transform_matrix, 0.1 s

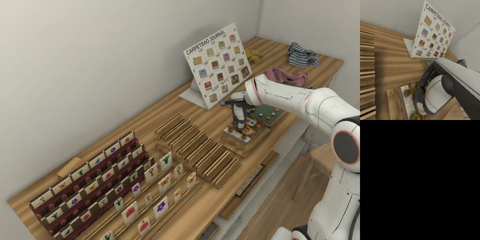R 508 -315 870, 0 0 -100, 69 -72 0, 0, tips 25 51 154, 26 81 156, 9 64 89, -14 61 80, -31 59 72. Base. Camera 92 474 1634, 52 -56 -65, -75 -66 -3
matrix: 0.719 0.695 -0.004 0.508 0.695 -0.719 -0.004 -0.315 -0.006 0.000 -1.000 0.870; gripper: 0.000; thumb: 0.025 0.051 0.154; index: 0.026 0.081 0.156; middle: 0.009 0.064 0.089; ring: -0.014 0.061 0.080; little: -0.031 0.059 0.072
base: 0.000 0.000 0.000

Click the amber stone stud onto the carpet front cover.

matrix: 0.719 0.695 -0.003 0.509 0.695 -0.719 -0.003 -0.314 -0.004 0.000 -1.000 0.869; thumb: 0.026 0.062 0.149; index: 0.028 0.071 0.151; little: -0.030 0.059 0.073
